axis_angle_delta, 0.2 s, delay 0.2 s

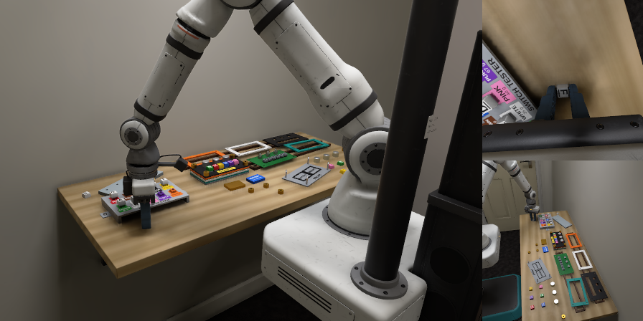R 428 320 12, 0 0 -100, -90 44 0, 20. Camera -328 664 498, 71 -59 -37, -63 -78 3

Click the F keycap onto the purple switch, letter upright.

position: 0.0 0.0 0.4; rotation: 0.83 0.52 0.18 0.1; gripper: 0.0
